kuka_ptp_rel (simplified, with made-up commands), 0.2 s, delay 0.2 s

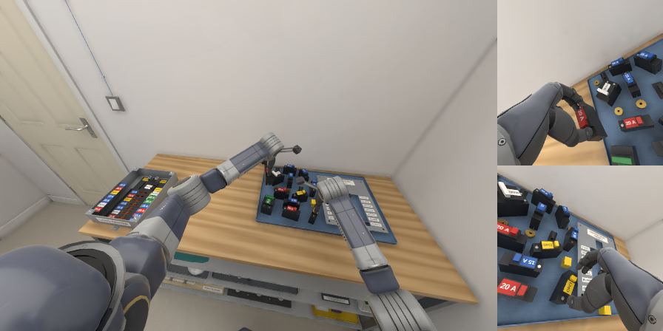R joints 8 46 -40 71 3 -80 44, 633 -106 100, 0 0 -100, 97 -23 0, 53, tips 15 13 124, 23 81 126, 6 80 126, -10 40 66, -21 39 60. L joints 12 71 -61 53 28 -76 53, 706 139 171, 0 0 -100, -94 -33 0, 38, tips 16 -18 124, 24 -71 125, 6 -71 125, -10 -42 57, -22 -41 52. Torso joints 656. Base. Head 19 39. Camera 116 29 678, 73 26 -63, 33 -94 0

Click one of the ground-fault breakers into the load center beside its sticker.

R: PTP_REL {A1 -0.01, A2 -0.62, A3 -0.14, A4 -0.41, A5 -0.38, A6 0.88, A7 0.27}
R: GRIP(52.9)
L: PTP_REL {A1 -0.02, A2 0.01, A3 0.00, A4 -0.05, A5 0.01, A6 0.02, A7 -0.01}
L: GRIP(23.2)
L: SET_thumb({thumb_x -0.9, thumb_y 10.5, thumb_z 6.0})
L: SET_index({index_x 0.3, index_y -5.9, index_z 3.0})
L: SET_middle({middle_x 0.8, middle_y -5.0, middle_z 2.9})
